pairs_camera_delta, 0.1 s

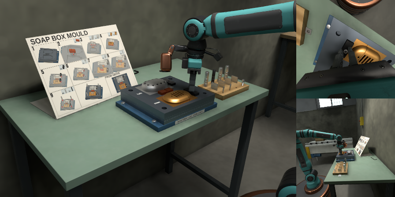R 167 -44 1108, -3 90 43, -13 42 -90, 17. Camera 1332, 3 -91 -42

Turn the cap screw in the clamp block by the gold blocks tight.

position x=-1 y=+0 z=+0 rotation rx=+1.2 ry=-33.1 rz=-15.4
